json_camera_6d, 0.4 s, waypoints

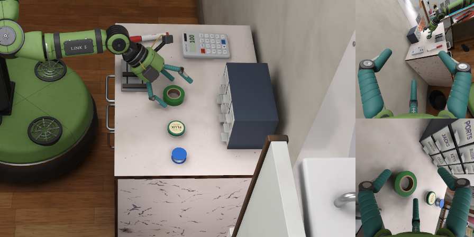R -3 -82 1671, 68 55 48, 70 -31 -64, 102. L -135 -708 1814, 38 85 -37, -92 29 -27, 102. Camera 1326, 8 -60 -80
{"right": {"position": [-0.003, -0.082, 1.671], "rotation": [0.198, -0.776, 0.599, 0.705, -0.312, -0.637], "gripper": 0.102}, "left": {"position": [-0.135, -0.708, 1.814], "rotation": [0.120, -0.438, -0.891, -0.918, 0.293, -0.268], "gripper": 0.102}}

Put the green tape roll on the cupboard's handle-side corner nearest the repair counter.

{"right": {"position": [0.001, -0.078, 1.676], "rotation": [0.199, -0.776, 0.599, 0.705, -0.312, -0.637], "gripper": 0.102}, "left": {"position": [-0.135, -0.709, 1.813], "rotation": [0.119, -0.438, -0.891, -0.918, 0.293, -0.267], "gripper": 0.102}}
